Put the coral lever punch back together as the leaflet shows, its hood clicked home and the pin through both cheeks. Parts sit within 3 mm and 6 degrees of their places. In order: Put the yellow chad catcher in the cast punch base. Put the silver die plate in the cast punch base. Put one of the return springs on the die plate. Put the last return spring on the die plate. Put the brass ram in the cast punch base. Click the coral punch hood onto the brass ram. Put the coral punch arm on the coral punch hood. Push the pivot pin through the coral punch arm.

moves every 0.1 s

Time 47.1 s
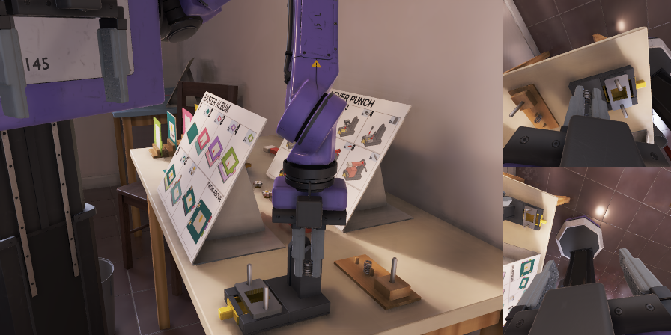C518 R455518354500600500439500421094e382426338 L516581382501600500401501514013e518461434

L450506501
L466510502500502501500
L481512501
L492509500
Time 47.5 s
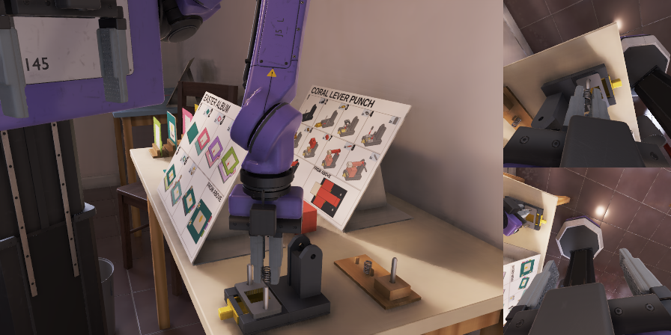C518 R455518354500600500439500421094e382426338 L504585383500600501401500517013e513459428

L497505500
hold
hold
hold
hold
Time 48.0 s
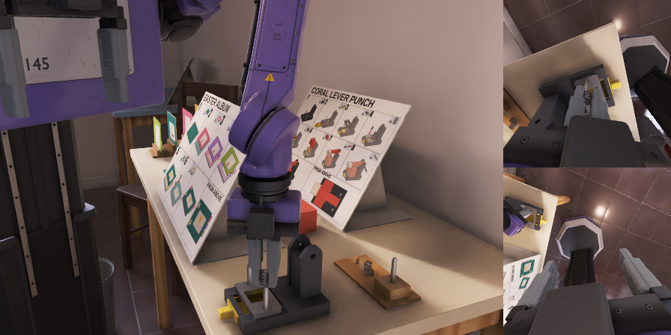C518 R455518354500600500439500421094e382426338 L503585383500600500401500517013e513460427

L501502499500499500500
L502504499
L501506499
L501506500
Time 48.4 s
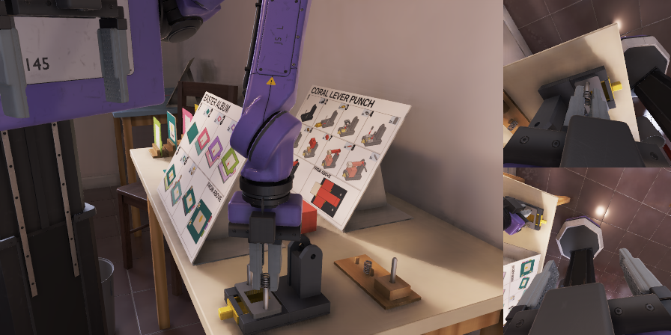C518 R455518354500600500439500421094e382426338 L504587382500600500401500516013e513461426

L500506500
L500505500
hold
hold
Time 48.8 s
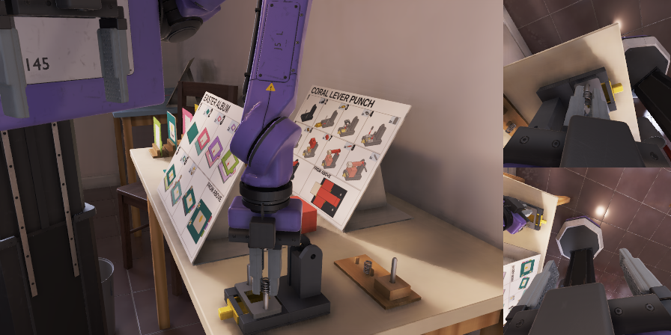C518 R455518354500600500439500421094e382426338 L504588382500600500401500516013e513462425

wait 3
L500508501
L500516501
L500520501
L500517500500500500515
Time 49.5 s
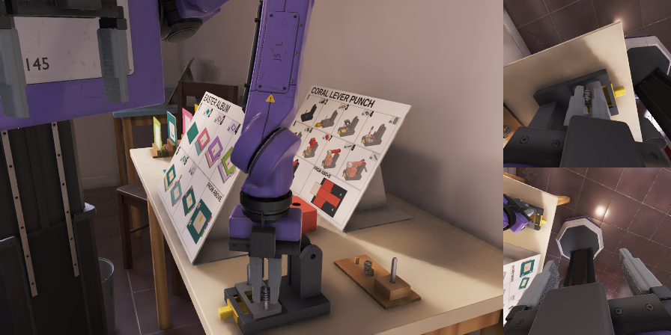C518 R455518354500600500439500421094e382426338 L504593383500600501401500516013e512465423

L500511500500500500509
hold
hold
L500499500
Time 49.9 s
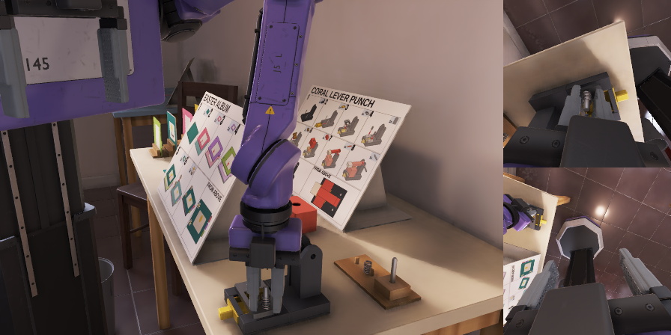C518 R455518354500600500439500421094e382426338 L504596383500600501401500516022e512467422

L500492500
L500485500
L500477500
L500474500
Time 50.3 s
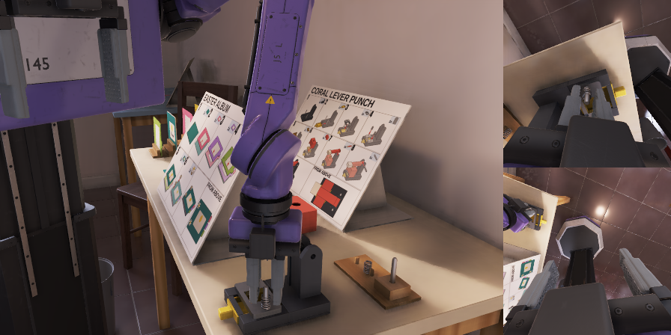C518 R455518354500600500439500421094e382426338 L504591382500600501401500516022e512464424

L499477500e503486513
L499483500e503490511
L500491500e502495506
hold
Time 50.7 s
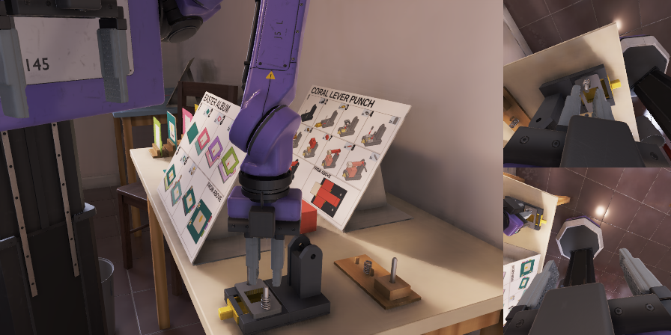C518 R455518354500600500439500421094e382426338 L504585383500600500401500516022e513460428

hold
hold
hold
L509494498500499500506
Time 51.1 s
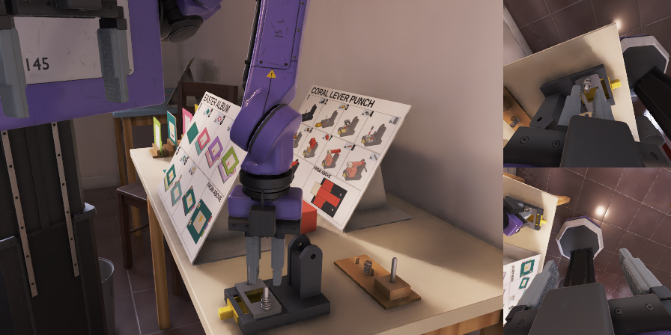C518 R455518354500600500439500421094e382426338 L504584382500600501401500516024e513459428

L522488496500498500500
L543488493500494500500
L559493493500489500500
L571498498500484500500
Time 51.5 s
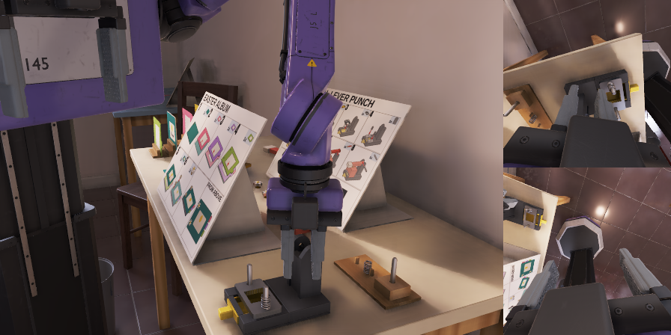C518 R455518354500600500439500421094e382426338 L519581380500600501400500507028e517461433

L574501507500481499500e521519522
L567504524499479499500
L557505542499479499500
L542506559499480500500
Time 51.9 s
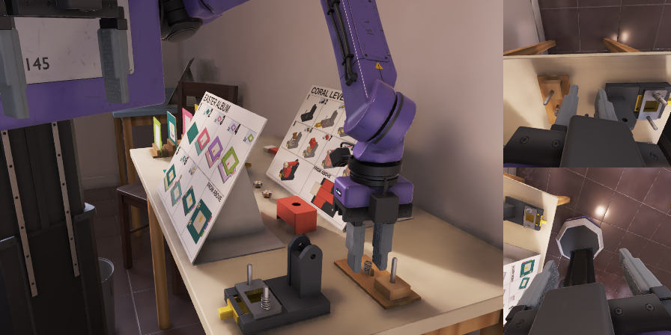C518 R455518354500600500439500421094e382426338 L543582389500600500402500482028e525466442

L529507567500482500500
L517509566500486500500e508493540
L510511558500490499500
L505513541
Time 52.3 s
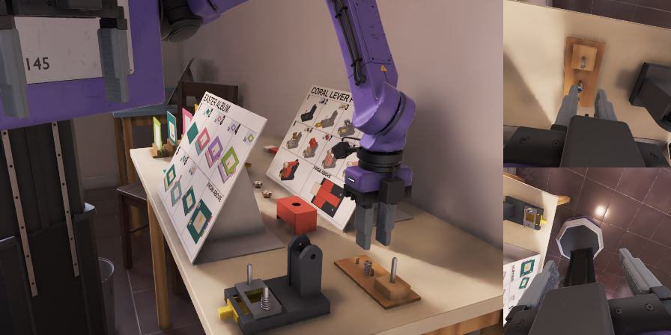C518 R455518354500600500439500421094e382426338 L549586411500600499406500466028e528464456

L502514526
L501510511
hold
L500501501
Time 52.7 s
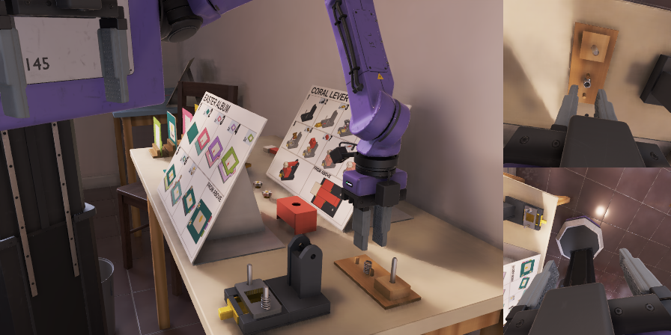C518 R455518354500600500439500421094e382426338 L550589415501600500406501465028e529465458

hold
hold
L500511500500499501500
L500521499
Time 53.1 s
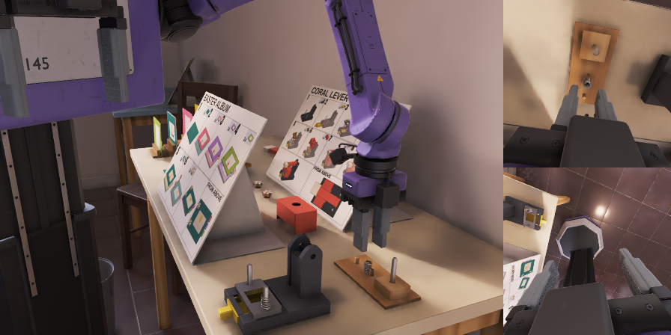C518 R455518354500600500439500421094e382426338 L550591416500600500406500465028e529465458

L500527499
L501525500
L500521500
L499517500
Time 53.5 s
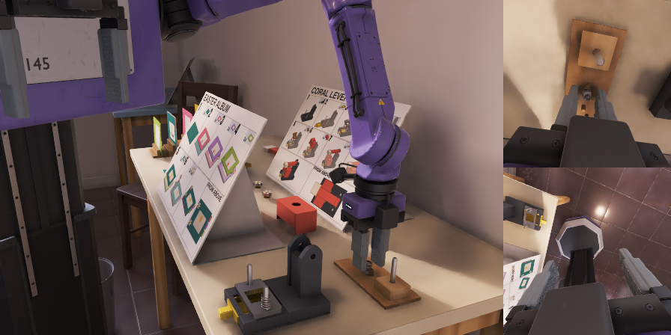C518 R455518354500600500439500421094e382426338 L550599415500600500406500465028e531472455

L499510500
L500505500
hold
hold
hold
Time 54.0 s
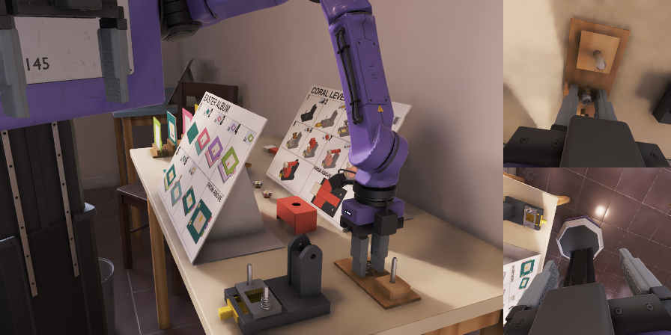C518 R455518354500600500439500421094e382426338 L550601415500600500406500465028e531474454

L500499500500499500472
hold
hold
hold
L500497500
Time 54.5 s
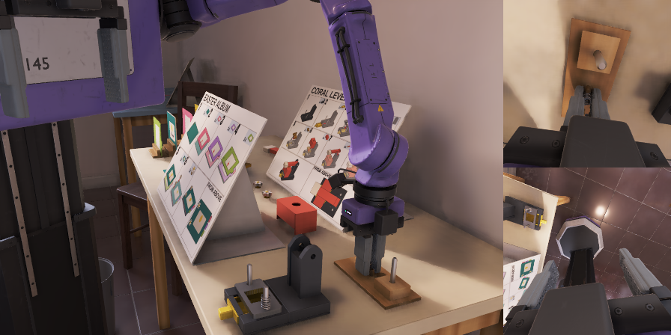C518 R455518354500600500439500421094e382426338 L550601415500600500407500464013e531474454

L500491500
L500485500
L499481500e498487509
L500480500
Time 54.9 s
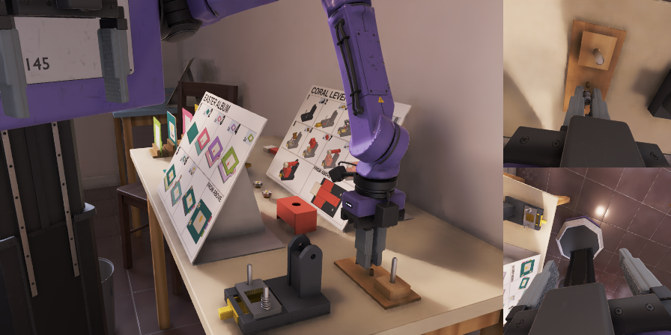C518 R455518354500600500439500421094e382426338 L550597415500600500407500464013e530471455

L500481500
L500485500
hold
hold
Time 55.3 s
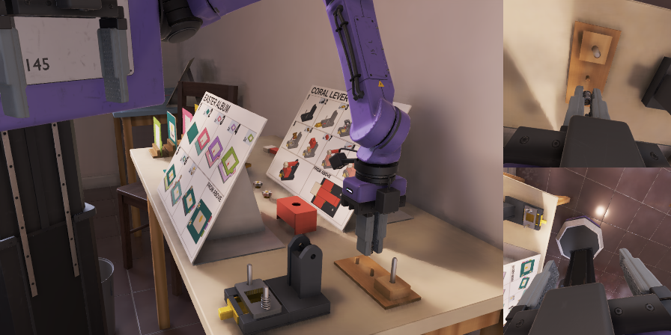C518 R455518354500600500439500421094e382426338 L550591415500600500407500464013e530467458

hold
hold
L500489500
L499476500500498500500
L493460498500495500500
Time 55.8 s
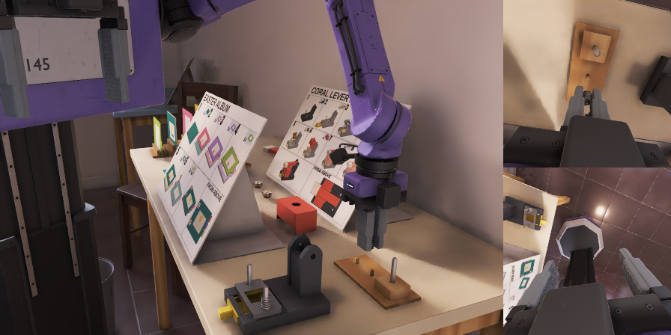C518 R455518354500600500439500421094e382426338 L550588415500600500407500463013e529464459

L483453494500491500500
L466460487500488500500e480462495
L449474482501486500500e477466479
L438488478501484501500
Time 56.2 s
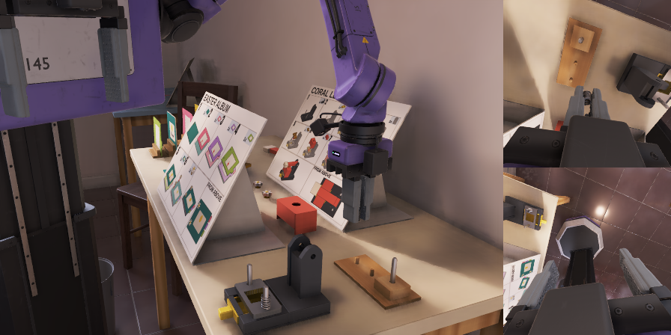C518 R455518354500600500439500421094e382426338 L540574412501600499413500451013e522451458

L434495477501484501500
L434499477500483501500
L433501477500484501500
L434504478500485500500
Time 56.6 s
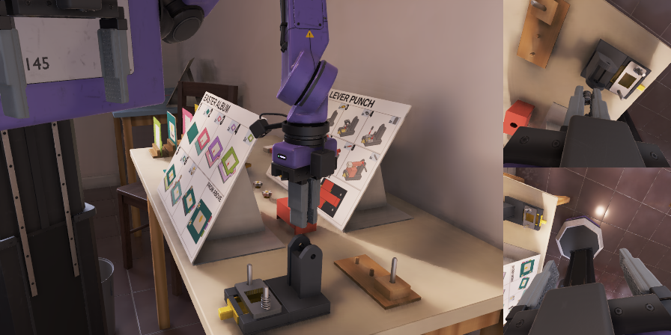C518 R455518354500600500439500421094e382426338 L517573404501600500424501435013e510443441

L437508479500486500500
L453519484499488501500
L472529490499491501500
L488531496
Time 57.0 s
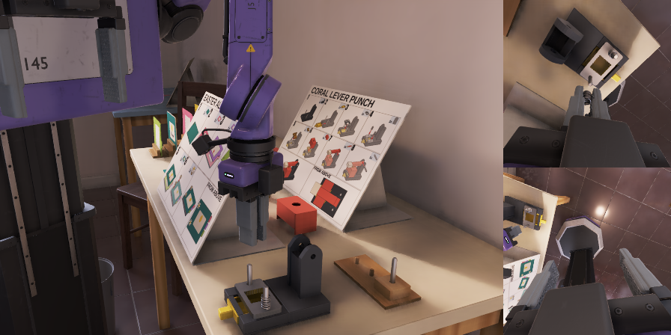C518 R455518354500600500439500421094e382426338 L499579398501600500435501424013e497444425

L497525499
L500515500
hold
hold
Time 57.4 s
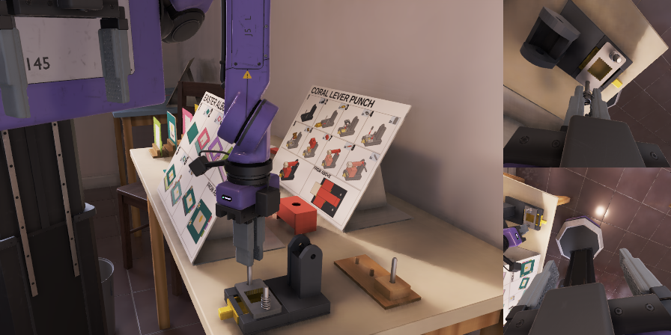C518 R455518354500600500439500421094e382426338 L498586398500600500436500423013e496449419

hold
hold
hold
hold
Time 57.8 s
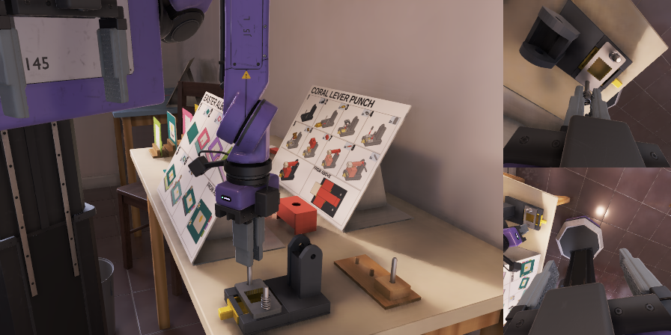C518 R455518354500600500439500421094e382426338 L498586398500600500436500423013e496449419

L500500501
hold
hold
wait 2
L500502500
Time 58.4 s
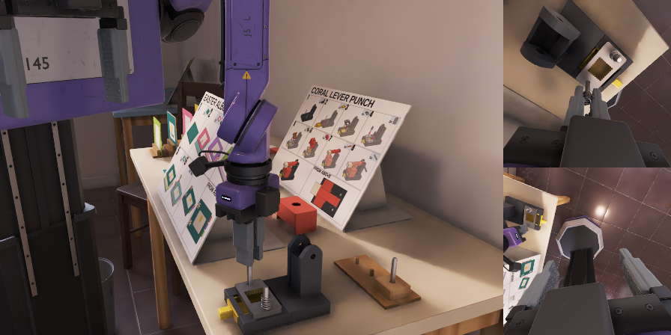C518 R455518354500600500439500421094e382426338 L498586398500600500436500423013e496449419

L500504499500499500500
L500505499
L500505500
L500505500
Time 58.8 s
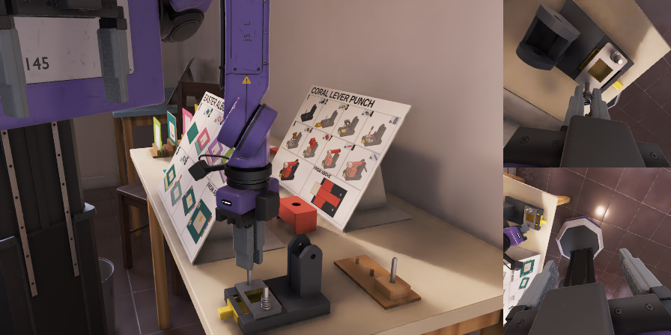C518 R455518354500600500439500421094e382426338 L498587398500600500437500422013e496451418

L500505500
L500504500
hold
hold
hold
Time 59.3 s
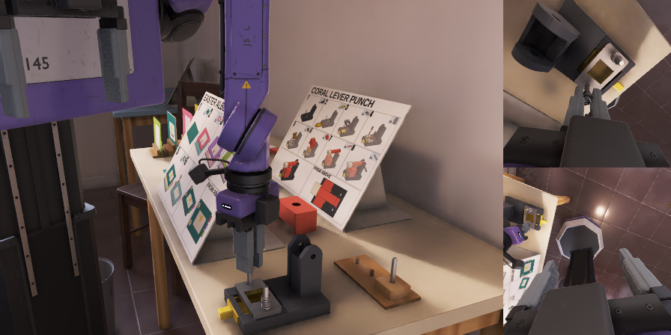C518 R455518354500600500439500421094e382426338 L498589398500600500437500422013e495452417

L500507500500500501500
L499515500
L499519500
L499517500500501500514
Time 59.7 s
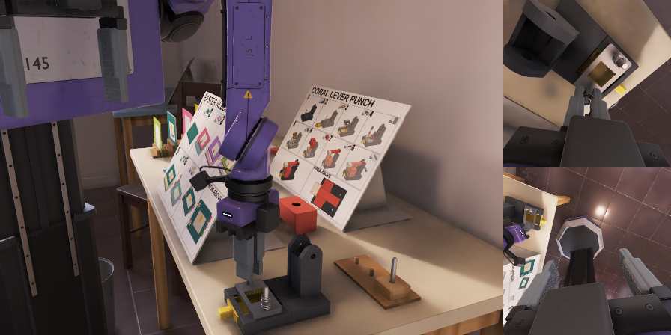C518 R455518354500600500439500421094e382426338 L498593398499600500437500422013e496456415

L499510500500500500509
L500503501500500500500
L500493500
L501485500
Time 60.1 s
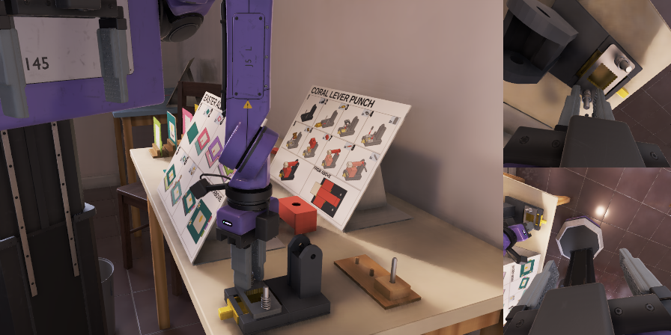C518 R455518354500600500439500421094e382426338 L498595398499600500437499422022e496457414

L500478500
L500475500
L500477500
L500483500
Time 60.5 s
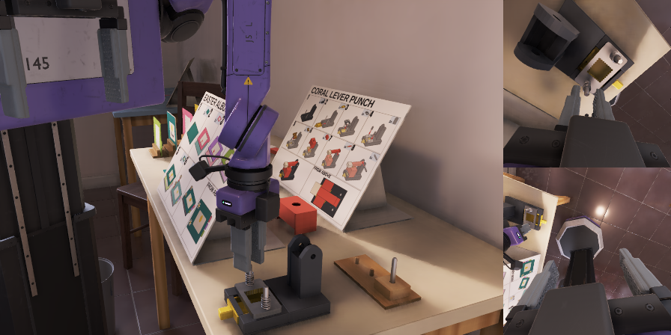C518 R455518354500600500439500421094e382426338 L498586398499600500437499422022e496450419

L500491500
Le504498505
L500499500
hold
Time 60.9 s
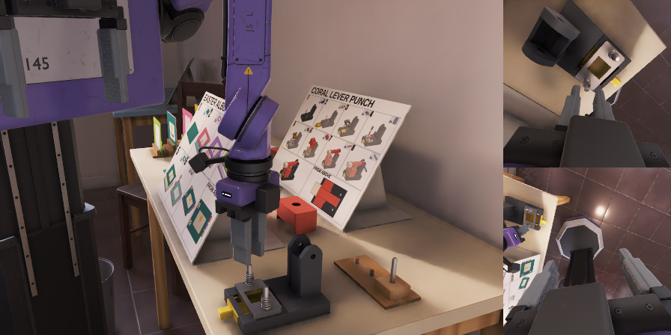C518 R455518354500600500439500421094e382426338 L498584398499600500437499422022e497449421

hold
L502490503500498500536
L506479508500495501500
L515471520499487503500
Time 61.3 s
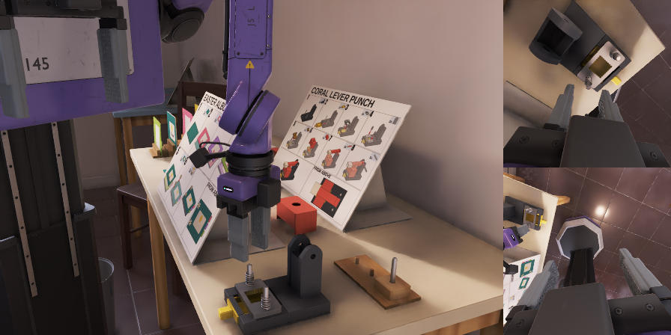C518 R455518354500600500439500421094e382426338 L499581399499600500439499421055e498446424

L522470533499479505500
L527473541500472506500
L527477542501469507500
L526480542502468508500
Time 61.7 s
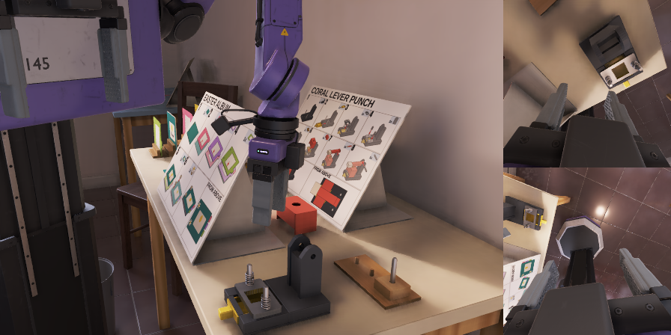C518 R455518354500600500439500421094e382426338 L507571411493600498465496406058e506438443

L526481541502468508500
L528481543503468508500
L530481544504469508500e504496557
L529483543503474507500
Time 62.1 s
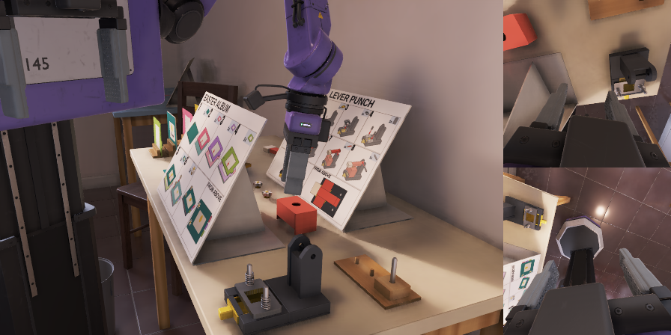C518 R455518354500600500439500421094e382426338 L517564426484599496504497400058e510436464

L526485540503482505500
L521488531502490503500
L515491521
L509494511
